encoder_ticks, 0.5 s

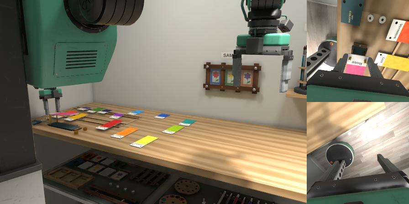R joints 0 125 -20 132 -72 54 -151, 363 -449 321, 0 0 -100, 0 -100 0, 110. L joints 46 104 -99 107 96 -40 -77, 231 619 74, -4 -13 -99, 95 31 -8, 57. Torso joints 820. Base. Camera -257 -757 424, 64 73 -22, 75 -66 -1
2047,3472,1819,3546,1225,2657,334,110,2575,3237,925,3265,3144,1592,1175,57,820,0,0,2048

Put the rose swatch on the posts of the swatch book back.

2047,3472,1819,3546,1225,2657,334,110,2573,3230,921,3259,3143,1599,1176,48,820,0,0,2048
